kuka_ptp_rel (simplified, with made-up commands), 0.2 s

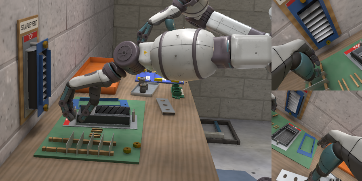R joints 146 35 -79 112 77 -96 75, 700 -17 258, 0 0 -100, 100 0 0, 119, tips 21 -14 152, 30 130 154, 6 130 155. L joints -22 127 52 84 80 -37 40, 954 409 97, 21 -1 -98, -98 0 -21, 10, tips 21 -43 153, 30 -73 154, 6 -74 154. Torso joints 269. Base. Camera 757 1595 512, 1 -96 -26, -100 -3 5

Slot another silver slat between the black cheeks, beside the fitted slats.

R: PTP_REL {A1 0.01, A2 0.04, A3 0.01, A4 0.06, A5 0.01, A6 -0.01, A7 0.03}
L: PTP_REL {A1 -2.62, A2 1.03, A3 1.92, A4 -7.48, A5 11.46, A6 -3.41, A7 -13.24}
L: GRIP(10.5)
